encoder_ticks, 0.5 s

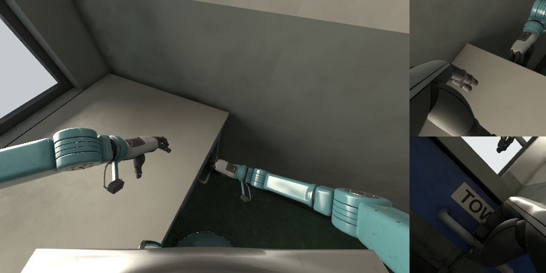R joints 39 26 -82 61 12 32 25, 444 -21 643, 28 59 -76, 32 69 66, 0, tips 13 37 124, 20 48 124, 4 49 122. L joints 54 63 -68 139 40 -61 38, 381 162 853, 0 0 -100, -78 63 0, 96, tips 15 12 123, 22 -105 124, 4 -106 125. Torso joints 264. Base. Head 0 55. Camera 158 0 1307, 57 0 -82, 0 -100 0
2491,2347,1119,2744,2186,2414,2337,0,13,37,124,20,48,124,4,49,122,2660,2765,1269,3631,2507,1354,2485,96,15,12,123,22,-105,124,4,-106,125,264,0,0,2048,2049,2673

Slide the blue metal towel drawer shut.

2492,2348,1119,2747,2186,2412,2337,11,15,29,123,19,61,124,4,61,123,2659,2765,1269,3631,2506,1354,2485,96,15,13,123,22,-106,125,4,-106,125,264,0,0,2048,2050,2672
